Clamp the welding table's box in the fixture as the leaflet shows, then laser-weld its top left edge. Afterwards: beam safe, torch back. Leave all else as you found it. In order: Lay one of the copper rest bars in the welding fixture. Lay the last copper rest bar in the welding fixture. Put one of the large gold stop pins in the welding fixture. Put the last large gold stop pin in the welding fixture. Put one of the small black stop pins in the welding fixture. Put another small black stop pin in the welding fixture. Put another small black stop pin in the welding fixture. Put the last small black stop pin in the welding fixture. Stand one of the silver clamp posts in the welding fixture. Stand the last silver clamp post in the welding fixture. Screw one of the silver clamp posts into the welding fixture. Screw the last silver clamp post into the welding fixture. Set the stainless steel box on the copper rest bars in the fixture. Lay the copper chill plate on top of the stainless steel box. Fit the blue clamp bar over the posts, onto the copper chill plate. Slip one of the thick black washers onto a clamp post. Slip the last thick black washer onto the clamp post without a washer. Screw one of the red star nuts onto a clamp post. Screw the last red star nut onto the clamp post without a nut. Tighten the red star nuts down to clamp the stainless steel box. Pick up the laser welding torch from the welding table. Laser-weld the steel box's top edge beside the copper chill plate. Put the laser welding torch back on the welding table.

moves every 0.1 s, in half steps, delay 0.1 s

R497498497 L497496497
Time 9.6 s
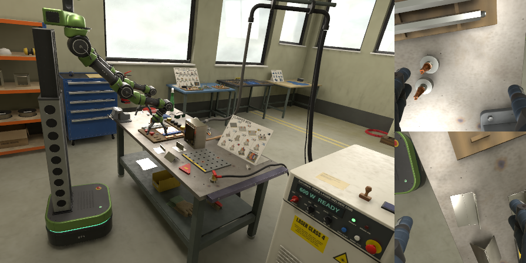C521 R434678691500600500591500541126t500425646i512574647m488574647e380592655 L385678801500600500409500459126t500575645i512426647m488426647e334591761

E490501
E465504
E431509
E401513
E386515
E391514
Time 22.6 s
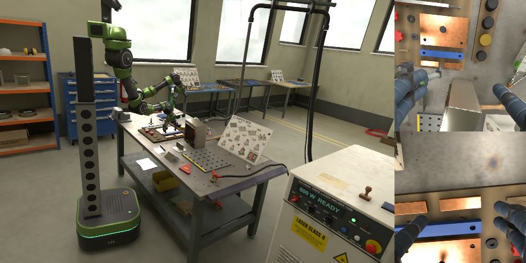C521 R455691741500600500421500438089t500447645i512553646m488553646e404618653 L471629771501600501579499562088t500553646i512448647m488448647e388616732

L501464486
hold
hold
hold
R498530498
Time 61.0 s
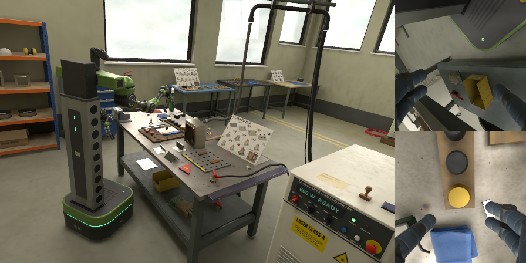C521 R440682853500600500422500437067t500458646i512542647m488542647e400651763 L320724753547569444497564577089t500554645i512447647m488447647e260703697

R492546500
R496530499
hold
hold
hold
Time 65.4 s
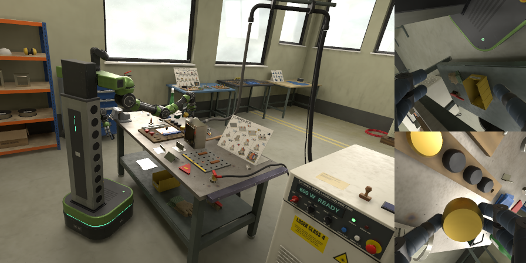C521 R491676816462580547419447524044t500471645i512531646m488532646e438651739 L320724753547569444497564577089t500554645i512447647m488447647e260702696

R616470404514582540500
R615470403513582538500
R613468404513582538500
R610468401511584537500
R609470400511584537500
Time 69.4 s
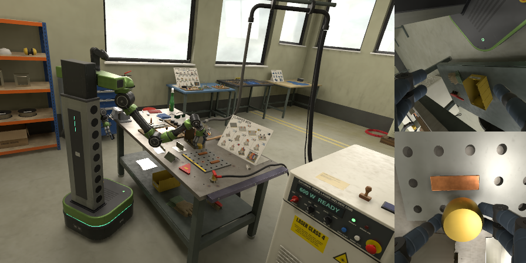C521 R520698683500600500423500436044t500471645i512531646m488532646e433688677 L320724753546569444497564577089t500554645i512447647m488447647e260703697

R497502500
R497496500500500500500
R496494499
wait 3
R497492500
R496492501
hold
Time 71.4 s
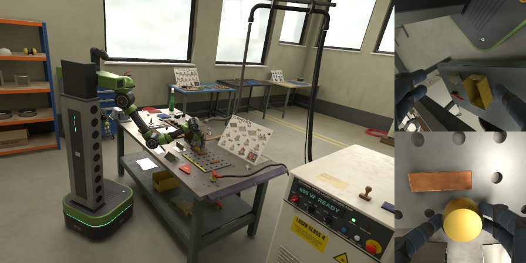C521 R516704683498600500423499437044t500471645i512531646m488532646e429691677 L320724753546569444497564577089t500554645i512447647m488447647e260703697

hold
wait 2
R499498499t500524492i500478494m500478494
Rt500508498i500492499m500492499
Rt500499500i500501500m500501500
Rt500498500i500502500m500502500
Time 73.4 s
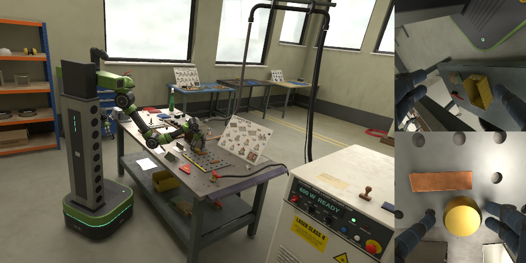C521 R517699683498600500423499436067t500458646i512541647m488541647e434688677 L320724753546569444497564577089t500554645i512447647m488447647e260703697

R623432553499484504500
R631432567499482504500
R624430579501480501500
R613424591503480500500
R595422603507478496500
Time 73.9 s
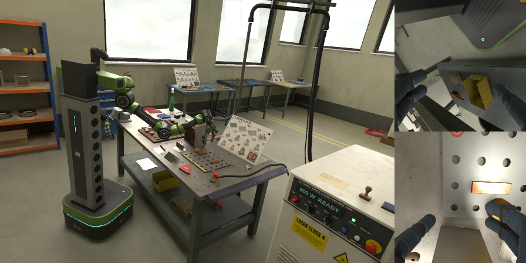C521 R542685695494600499431495427067t500458646i512541647m488541647e456661683 L321724753547569444497564577089t500554645i512447647m488447647e260703697

R578422618511480494500
R554430633514480492500
R531440644516482493500
R505460653516484493500
R481476657514488494500
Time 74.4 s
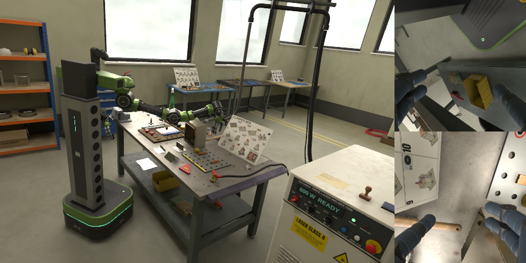C521 R556671722497600506442503418067t500458646i512541647m488541647e465637694 L320724753547569444497564577089t500554645i512447647m488447647e260703696

R460494655511490494500
R443506653507490496500
R426516644503492497500
R415520638500492500500
R402522631497494500500
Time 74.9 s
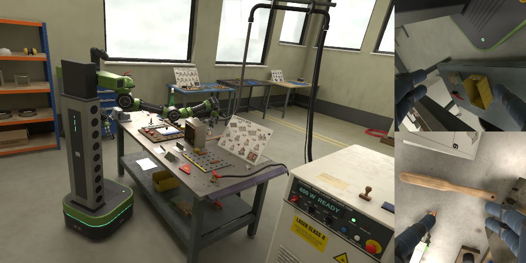C521 R547671754499599511449509415067t500458646i512541647m488541647e459645709 L320724753546569444497564577089t500554645i512447647m488447647e260703696

R394524626494494500500
R385526617492496500500
R380526609490496501500
R374524603490498501500
R370522596490498499500
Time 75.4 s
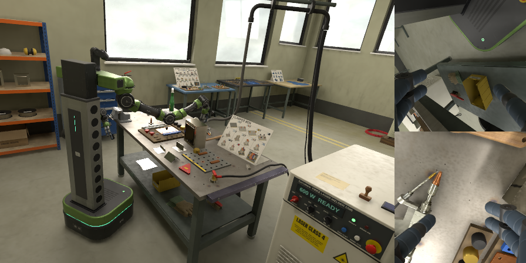C521 R524677779499600506452505412067t500458646i512541647m488541647e446658723 L320724753546569444497564577089t500554645i512447647m488447647e260703696

R373520585490500499500
R382516569
R419510544494502500500
R456504521
hold
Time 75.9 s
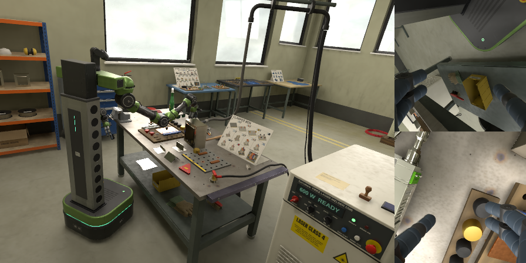C521 R501681795500600501452500412067t500458646i512541647m488541647e435667731 L320724753546569444497564577089t500554645i512447647m488447647e260703696

hold
hold
hold
R499492499 L497494500
R499480499e501480501 L499480499e501484501
R499462499e501462501 L499462499e501466501
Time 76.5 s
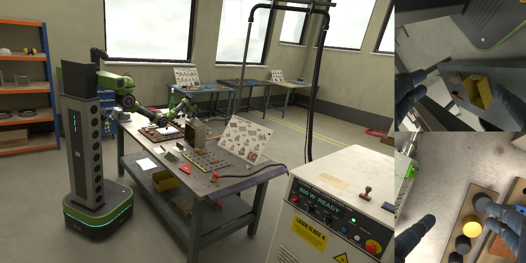C521 R500680795499600500452500413067t500458646i512541647m488541647e435666731 L320724753546569444497564577089t500554645i512447647m488447647e260702697

R499448499e500448500 L499450499e500450503
R499446499e500446500 L499450499e501446501
R499458499e500456500 L497460500e501458501
hold
R497490500
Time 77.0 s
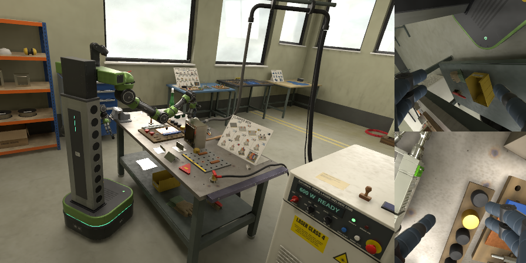C521 R501671795499600500452500413067t500458646i512541647m488541647e435657731 L320715753546569444497564577089t500554645i512447647m488447647e260693696

hold
hold
L499498499
hold
hold
B497494501
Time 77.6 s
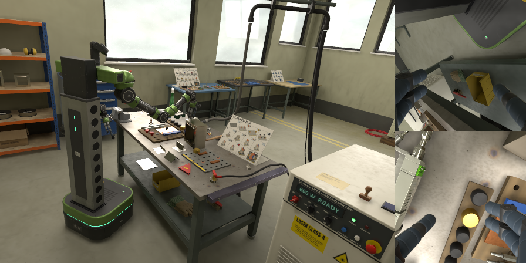C521 R501671795499600500452500413067t500458646i512541647m488541647e435657731 L320714753547569444497564577089t500554645i512447647m488447647e260693696

B492482502
B485469504
B482462505
B483465504
B490478503
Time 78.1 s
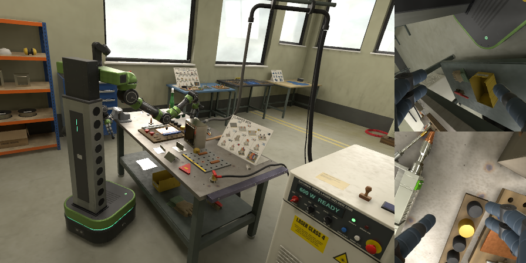C521 R510671784499600500453500412067t500458646i512541647m488541647e444657720 L330714740547569445496564577089t500554645i512447647m488447647e270693684

hold
hold
hold
hold
hold
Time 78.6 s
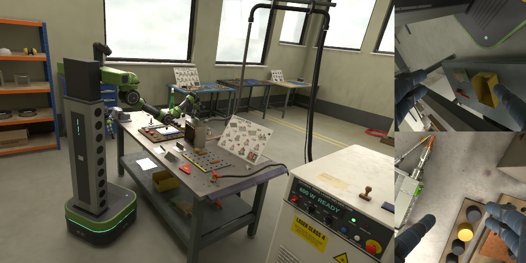C521 R509671785500600500453500412067t500458646i512541647m488541647e445657720 L330714740548568445496565576089t500554645i512447647m488447647e271693682

hold
hold
hold
hold
hold
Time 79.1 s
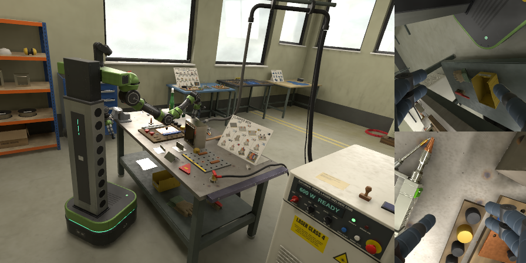C521 R510671785499600500453500412067t500458646i512541647m488541647e445657719 L331714739547569445496564576089t500554645i512447647m488447647e271693682

hold
R466514516500492500500
R432532536499486499500
R397548555499482499500
R384552559499484499500
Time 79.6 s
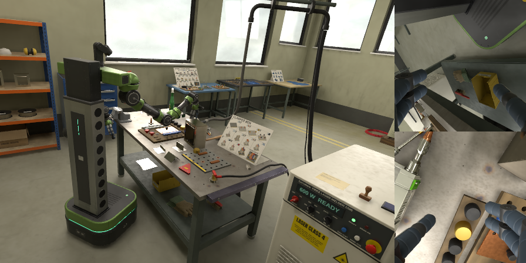C521 R502675789500600500458499409067t500458646i512541647m488541647e440661721 L331714739547569445496564576089t500554645i512447647m488447647e271693682

R382552559500488500500
R387552553501490501500
R416554540
R446554525501496499500
R474540511
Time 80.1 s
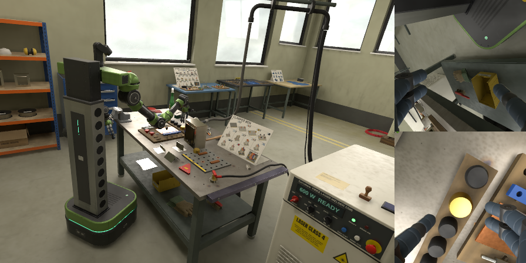C521 R482687799500600500465500407067t500458646i512541647m488541647e428669722 L330714739547569445496564576089t500554645i512447647m488447647e271693682

R489522503500498500500
hold
R499500499
hold
hold
hold
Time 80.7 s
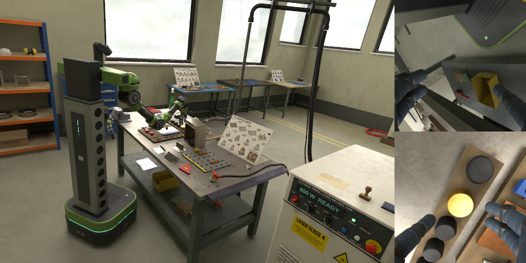C521 R480690800500600500465500406067t500458646i512541647m488541647e427670722 L331714739547569445496564576089t500554645i512447647m488447647e271693682

hold
R501498499
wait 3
R500528497
R500558497501500499500
R500578497
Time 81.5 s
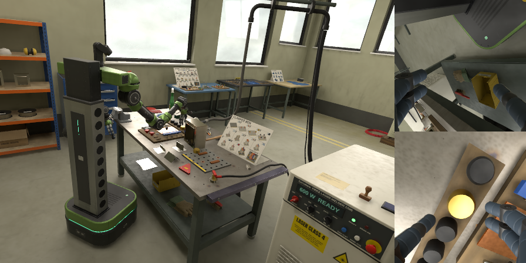C521 R481693800500600500465500406067t500458646i512541647m488541647e426671721 L331714739547569445496564576089t500554645i512447647m488447647e271693682

R499572499
R499546499
hold
hold
hold
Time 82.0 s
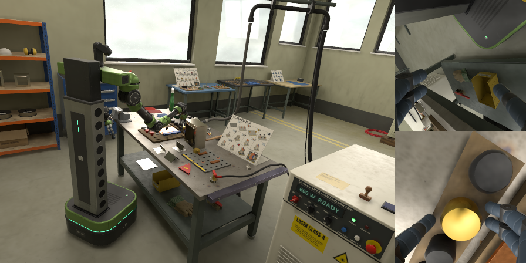C521 R481703800500600500465500406067t500458646i512541647m488541647e425674718 L331714739547569445496564576089t500554645i512447647m488447647e271693682

hold
Rt500505500i500495500m500495500
hold
Rt500505500i500495500m500495500
Rt500505500i500495500m500495500
Rt500505500i500495500m500495500
Rt500505500i500495500m500495500
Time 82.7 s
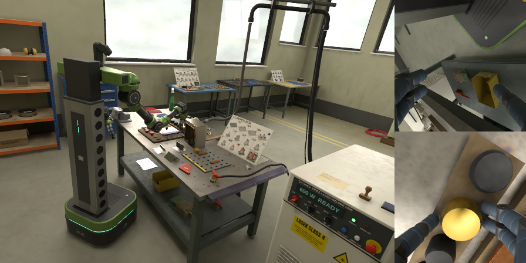C521 R481703800500600500465500406054t500464646i512535647m488535647e424674718 L331714739547569445496564576089t500554645i512447647m488447647e271693682

Rt500505500i500495500m500495500
Rt500505500i500495500m500495500
Rt500506499i500496499m500496499
Rt500519494i500486496m500486496
Rt500530488i500477493m500476493
Rt500534486i500474492m500473492
R499480499t500533486i500473491m500472491
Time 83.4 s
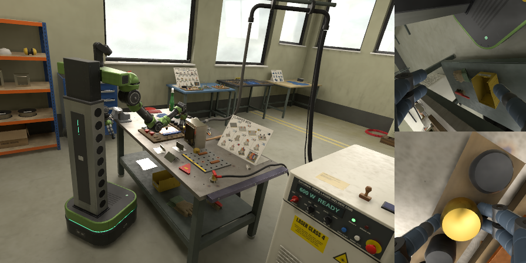C521 R481703800500600500465500406044t500470645i512530646m488531646e424674718 L331714739547569445496564576089t500554645i512447647m488447647e271693682

R500448497
R521418493500504500500
R557400484497508503500
R594404470493512504500
R620418457491512506500
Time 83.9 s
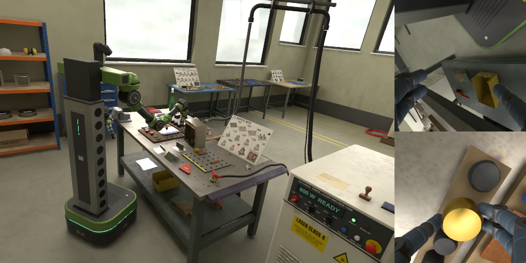C521 R486692798499600499463499407043t500471645i512531646m488531646e431668722 L331714739547569445496564576089t500554645i512447647m488447647e271693682

R631436443491514506500
R633450430491514506500
R629456420493514504500
R625460410493512504500
R616464402494512503500
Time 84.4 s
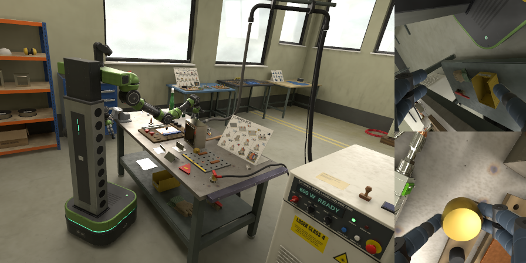C521 R513680786495600493454491412043t500471645i512530646m488531646e448652720 L331714739547569445496564576089t500554645i512447647m488447647e271693682

R611468393496512504500
R604472386497512503500
R598472380499510504500
R591474373500510503500
R583476367500510503500
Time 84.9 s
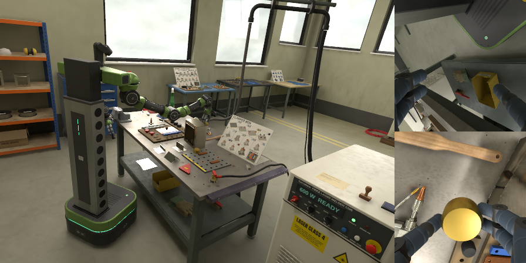C521 R536675763490599491448487416043t500471645i512530646m488531646e462641710 L331714739547569445496564576089t500554645i512447647m488447647e271693682

R576480363501510501500
R570482360501510499500
R562488357501510499500
R556490354503510497500
R548492351503510497500
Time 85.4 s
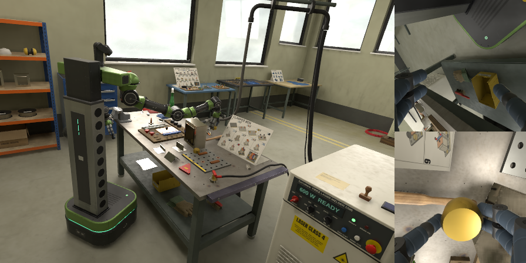C521 R552673734489599493442488420043t500471645i512530646m488531646e470638695 L331714739547569445496564576089t500554645i512447647m488447647e271693682

R542496348504512496500
R534500345504512496500
R527504343504514493500
R518508343503516494500
R513510343503518492500
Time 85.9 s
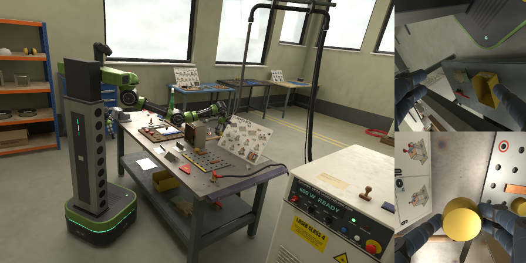C521 R561674702492600497434492425043t500471645i512530646m488531646e472642678 L331714739547569445496564576089t500554645i512447647m488447647e271693682

R504516343502520493500
R498518343502522493500
R491524344502524493500
R487526346502526493500
R483534347500528494500
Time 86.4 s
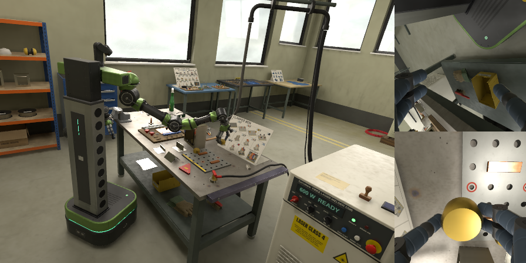C521 R562679669496600500423497436043t500471644i512531646m488531646e468650661 L331714739547569445496564576089t500554645i512447647m488447647e271693682

R477538350500530494500
R477548358499532496500
R475558368500530497500
R480566399500524497500
R485570439
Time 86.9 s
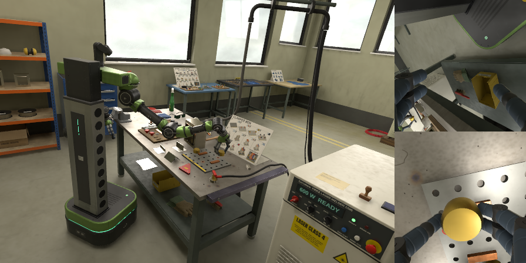C521 R558689639499600500411500454043t500471644i512531646m488531646e461658649 L331714739547569445496564576089t500554645i512447647m488447647e271693682

R492558474499508499500
R496532493
R497510500
R496498501500500500500
R497494500
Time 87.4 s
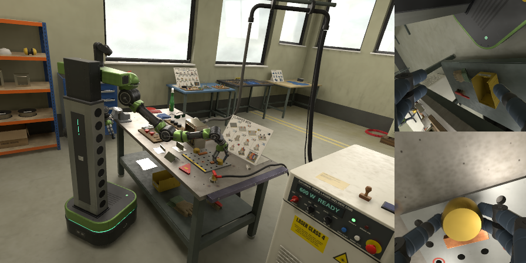C521 R557699634500600500409500459043t500471644i512531646m488531646e459660648 L331714739547569445496564576089t500554645i512447647m488447647e271693682

hold
hold
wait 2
R496492501
hold
hold
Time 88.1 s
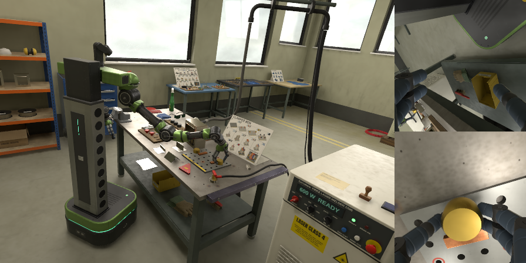C521 R557699634500600500409500459043t500471644i512531646m488531646e459660648 L331714739547569445496564576089t500554645i512447647m488447647e271693682

hold
R489498497
R480502494
R475508491
R475508491500498500500
R483512494
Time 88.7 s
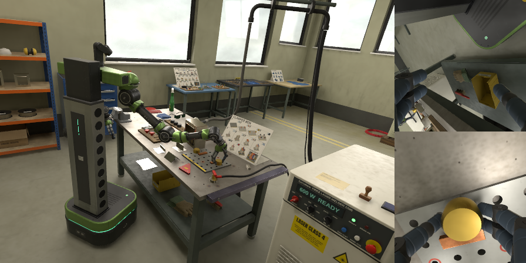C521 R555700633500600500409500459043t500471644i512531646m488531646e457664648 L331714739547569445496564576089t500554645i512447647m488447647e271693682

R490512496t500532488i500472491
R496514499
R496514499
R497510500
hold
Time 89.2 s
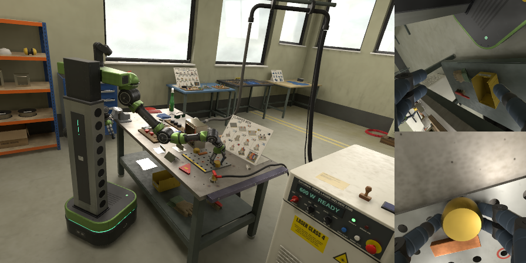C521 R553704632500600500409500458043t500471645i512530646m488531646e455665648 L331714739547569445496564577089t500554645i512447647m488447647e271693682

hold
hold
R497498500t500517496i500485497m500485497
Rt500501500i500499500m500499500
Rt500499500i500501500m500501500
